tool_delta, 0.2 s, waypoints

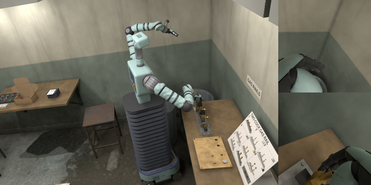R 354 1233 1667, 1 100 0, 99 -1 14, 16, tips 4 25 103, 19 53 105, 4 53 105. L 245 690 2020, 76 53 -37, -20 -36 -91, 81, tips 13 10 103, 18 -89 104, 3 -89 105. Base. Camera 1287, -8 53 85, 99 16 0

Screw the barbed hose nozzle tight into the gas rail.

R500499500500500507486t521525490i498486494m500493498 L500500500500500500500 B501500500
